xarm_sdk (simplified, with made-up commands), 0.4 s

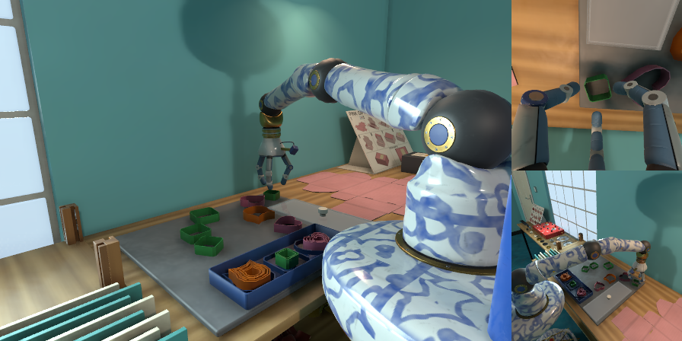R 683 -176 67, -1 0 -100, 36 93 0, 57, tips 0 -37 146, 31 18 147, -31 18 147. Base. Camera -122 499 354, 78 -59 -23, -61 -79 -3
arm.set_servo_cartesian([682.8, -175.8, 67.0, -179.9, -0.6, 159.0])
arm.set_gripper_position(341)
arm.move_thumb(0.0, -37.0, 146.1)
arm.move_index(31.4, 18.0, 146.7)
arm.move_middle(-31.3, 18.3, 146.8)
base.move(0.0, 0.0, 0.0)

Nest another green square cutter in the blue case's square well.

arm.set_servo_cartesian([683.5, -176.0, 61.4, -179.9, -0.1, 158.9])
arm.set_gripper_position(339)
arm.move_thumb(0.0, -36.8, 146.1)
arm.move_index(32.0, 18.4, 147.1)
arm.move_middle(-31.8, 18.0, 146.9)
base.move(0.1, 0.0, 0.0)
